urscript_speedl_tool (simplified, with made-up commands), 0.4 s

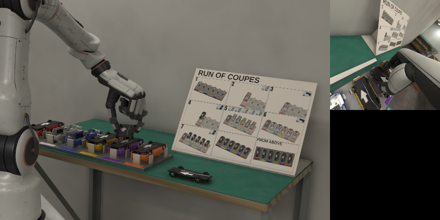R -100 416 1637, 2 100 1, 100 -2 -6, 26, tips 21 34 176, 22 98 178, 9 64 89, -14 61 80, -31 60 72. Base. Camera 497, 1 21 98, 100 -5 0

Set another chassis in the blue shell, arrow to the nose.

speedl(in_tool([0.109, -0.240, 0.000, -0.03, 0.00, 0.97]), a=5)
rq_move(235)
set_thumb([0.000, 0.000, 0.000])
set_index([0.000, 0.000, 0.000])
set_middle([0.000, 0.000, 0.000])
set_ring([0.000, 0.000, 0.000])
set_little([0.000, 0.000, 0.000])
set_base([0.000, 0.000, 0.000])
